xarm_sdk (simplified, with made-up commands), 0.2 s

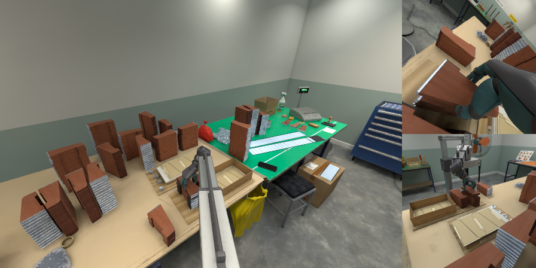R 594 -359 136, 0 1 -100, 23 97 1, 59, tips 16 9 123, 24 83 123, 6 83 123, -8 29 69, -16 30 60. Base. Camera 19 105 904, 63 -62 -48, -70 -71 0
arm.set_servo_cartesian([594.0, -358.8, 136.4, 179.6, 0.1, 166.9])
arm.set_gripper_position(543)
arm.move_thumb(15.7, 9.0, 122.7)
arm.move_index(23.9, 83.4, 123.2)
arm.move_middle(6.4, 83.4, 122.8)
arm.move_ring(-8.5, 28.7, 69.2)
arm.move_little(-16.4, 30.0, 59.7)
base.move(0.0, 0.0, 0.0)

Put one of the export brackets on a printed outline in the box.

arm.set_servo_cartesian([576.3, -336.8, 153.3, 179.6, 0.0, 166.9])
arm.set_gripper_position(408)
arm.move_thumb(17.5, 41.5, 115.1)
arm.move_index(22.5, 65.9, 122.1)
arm.move_middle(6.0, 65.8, 118.9)
arm.move_ring(-8.5, 28.0, 66.0)
arm.move_little(-16.4, 30.1, 58.3)
